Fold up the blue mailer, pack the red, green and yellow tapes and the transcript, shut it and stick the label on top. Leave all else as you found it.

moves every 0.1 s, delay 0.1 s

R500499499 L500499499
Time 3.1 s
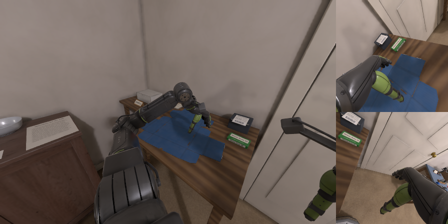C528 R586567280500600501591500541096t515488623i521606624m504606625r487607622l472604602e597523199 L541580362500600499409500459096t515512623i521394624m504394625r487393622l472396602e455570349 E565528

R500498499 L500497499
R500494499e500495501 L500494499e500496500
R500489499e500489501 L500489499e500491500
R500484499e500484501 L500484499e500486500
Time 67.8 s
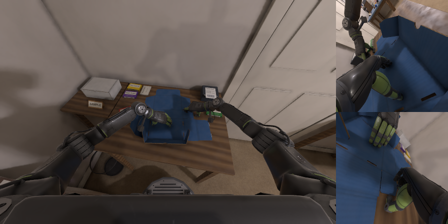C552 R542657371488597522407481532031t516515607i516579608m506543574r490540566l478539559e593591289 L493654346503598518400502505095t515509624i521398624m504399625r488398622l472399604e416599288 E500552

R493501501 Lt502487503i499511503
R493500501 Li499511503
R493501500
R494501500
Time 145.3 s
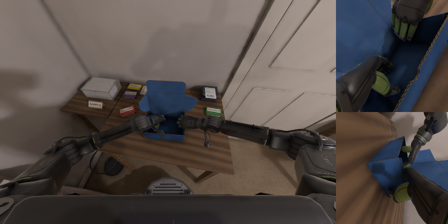C552 R526649346491581558401488501003t514541621i521559624m505560624r487560621l472561609e611582281 L489653343500600509444508417057t514489625i521417626m504417625r487417622l472415610e407598283 E500552

Ri499488495
hold
Rt505523489
hold
Rt503512495i500494498m500498499r500498499l501500500 Lt508492500
Rt500501500i500500501m500500501r500501500l501500500
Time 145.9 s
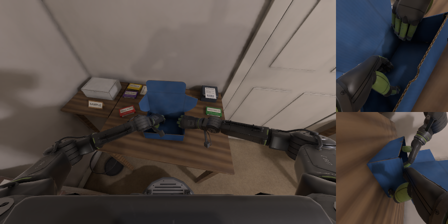C552 R526650346491581558401488502003t513540621i521558623m505560624r488560622l472561609e611582281 L489653343500600509444508417057t515489625i521417626m504417625r487417622l472415610e407598283 E500552

Rt500498500i500502500m500502500r500502500l500502500
R499511500t500497500i500504500m500504500r500504500l499504500
hold
Rm500502500
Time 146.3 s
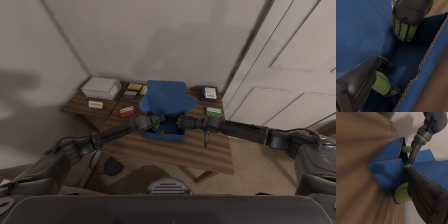C552 R526650346490582557401487501012t512535622i521562624m505562624r488562622l472564610e611581281 L489653343500600509444508417057t515489624i521417626m504417625r487417622l472415610e408598283 E500552

hold
Rt502502500
hold
Rt502503499
hold
R501510501t502494502i500505501m499498501r500496500l501497500
R501511501t502493503
R502512500i500504501m500497501r500495500l501494500
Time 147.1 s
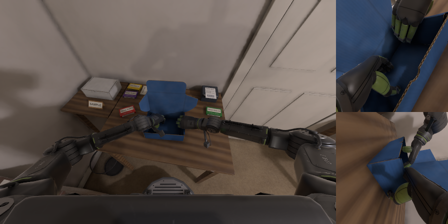C552 R526650346490582557401487501017t514532623i521566624m504563624r488562622l472564610e610581282 L489653343500600509444508417057t515489624i521417626m504417625r487417622l472415610e408598283 E500552

Rt501499501m500501501r500499500l500498500
R504509501t501514496i500494499m500498499r500499500l500501500
Rt503527490i499486496m500494497r500498499l500502500
Rt504533485i499482494m501491496r500496498l500501500
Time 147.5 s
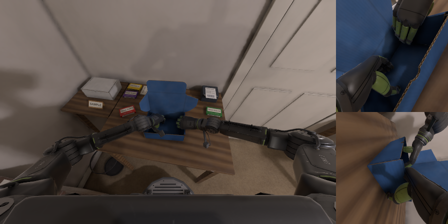C552 R526651346491582557401488501015t515533624i521565624m504561625r487560622l472562610e610582282 L489653343500600509444508417057t516489624i521417626m504417625r487417622l472415610e408598283 E500552

Ri500488496
Ri500489496m500492497r501495498l500499500 Lt506493500
Rr501496499
hold
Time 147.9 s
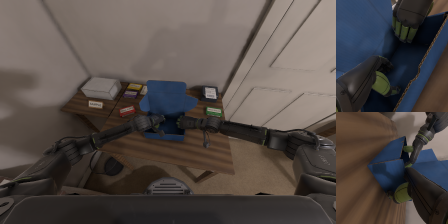C552 R526651346492582556401489502009t516535623i521560623m504559624r487559621l472562610e610582281 L489653343500600509444508417057t516489624i521417626m504417625r487417622l472415610e408598283 E500552

hold
R503501501t502523491i500492498m501494498r500497499
R503493500t501508497i500497499m500498499r500499500
R501481497500500501500t500498500i500502500m500502500r500502500l500501500 Lt506493501
R500469492496500501500t499495500i500506500m499505500r500504500l500504500
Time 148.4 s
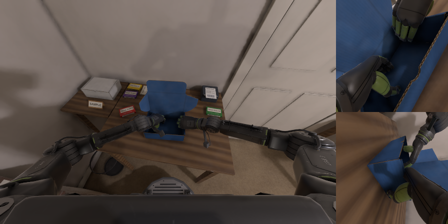C552 R526650345494583556400491502005t516537623i521557623m504557624r488558621l472561610e611582280 L489653343500600509444508417058t516490624i521417626m504417625r487417622l472415610e408598282 E500552

R499465490493501500500t499493500i500507500m500506500r500504500l500506500
R500468491492502500500t499489501i500511501m500510500r500510500l501509500 Lt506491501
R503469493493503506500i500511502l500508500
R506470494494506513500t500500501i500507502m500497501r500495500l500494500
